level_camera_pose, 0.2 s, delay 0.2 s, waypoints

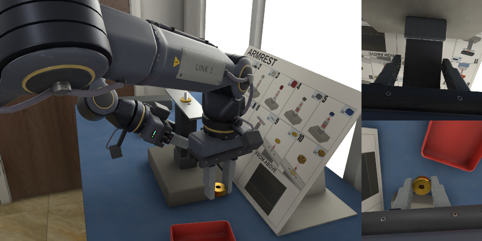R 72 383 525, 0 100 -1, -87 0 -50, 29. L 18 362 687, 83 50 26, -30 0 95, 66. Base. Camera 467, 0 42 91, 100 0 0
R518596381500600499413500450029 L504591422583550526470500595066 B500500500

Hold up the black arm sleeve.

R518606381500600500407500464000 L505591422583550526470500595026
